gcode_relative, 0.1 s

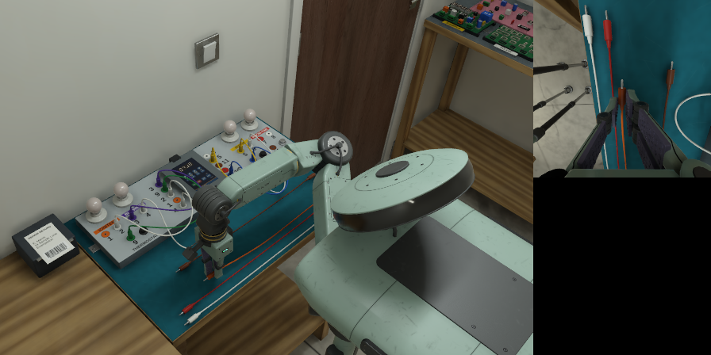R 510 110 912, 0 -2 -100, 100 -4 0, 12. Base. Camera -166 676 2112, 48 -52 -70, -70 -71 5

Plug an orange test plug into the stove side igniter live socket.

G91 G1 X0.8 Y17.0 Z5.1 A-1.2 B0.1 C-5.3 S9.9
